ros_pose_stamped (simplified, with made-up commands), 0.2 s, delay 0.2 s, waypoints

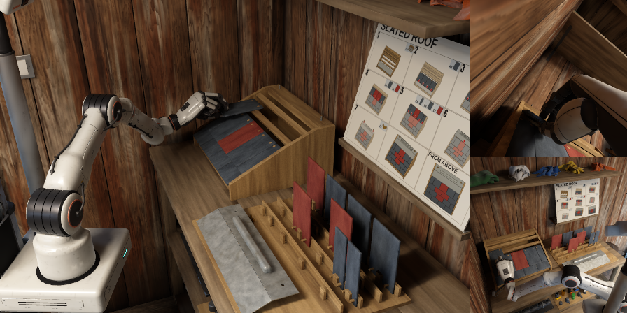R 420 799 166, 84 39 -37, 34 14 93, 4, tips 21 50 178, 33 74 177, 8 75 176, -14 61 79, -31 59 72. Base. Camera 647 -1070 928, -9 88 -46, 100 8 -4
pose: {position: {x: 0.4196, y: 0.7994, z: 0.1660}, orientation: {x: 0.449, y: 0.694, z: 0.476, w: 0.299}}
gripper: {position: 0.0038}
thumb: {thumb_x: 0.0211, thumb_y: 0.0497, thumb_z: 0.1776}
index: {index_x: 0.0329, index_y: 0.0743, index_z: 0.1768}
middle: {middle_x: 0.0084, middle_y: 0.0753, middle_z: 0.1763}
ring: {ring_x: -0.0140, ring_y: 0.0609, ring_z: 0.0790}
little: {little_x: -0.0312, little_y: 0.0594, little_z: 0.0718}
base: {forward: 0.0000, left: 0.0000, turn_left: 0.000}

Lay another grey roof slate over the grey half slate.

pose: {position: {x: 0.4204, y: 0.8001, z: 0.1479}, orientation: {x: 0.460, y: 0.701, z: 0.457, w: 0.296}}
gripper: {position: 0.0030}
thumb: {thumb_x: 0.0211, thumb_y: 0.0507, thumb_z: 0.1767}
index: {index_x: 0.0329, index_y: 0.0763, index_z: 0.1768}
middle: {middle_x: 0.0074, middle_y: 0.0763, middle_z: 0.1763}
ring: {ring_x: -0.0144, ring_y: 0.0607, ring_z: 0.0794}
little: {little_x: -0.0307, little_y: 0.0594, little_z: 0.0719}
base: {forward: 0.0001, left: 0.0000, turn_left: 0.000}
